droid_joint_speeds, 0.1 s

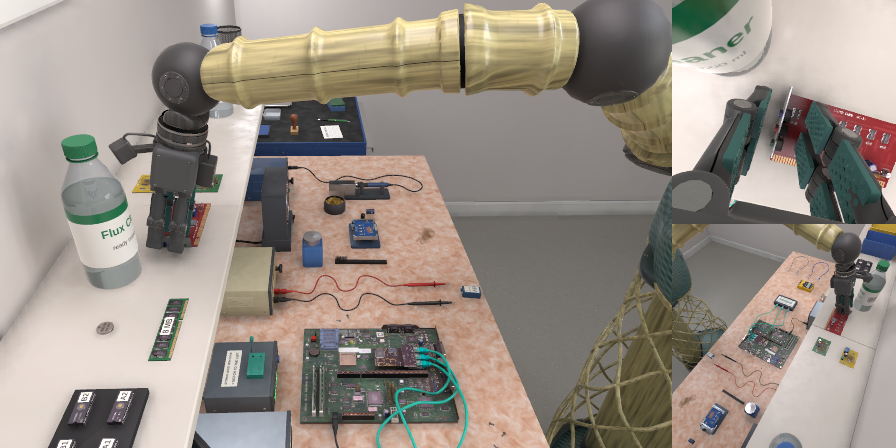R joints 119 0 -65 68 58 -66 -14, 854 -683 420, 19 -18 -97, -71 -71 0, 34. Torso joints 766. Camera 1145 -94 839, -62 -56 -55, -68 74 2

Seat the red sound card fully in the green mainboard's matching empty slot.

[0.01, 0.01, 0.00, -0.01, -0.01, -0.01, 0.01, 1.00, 0.000]
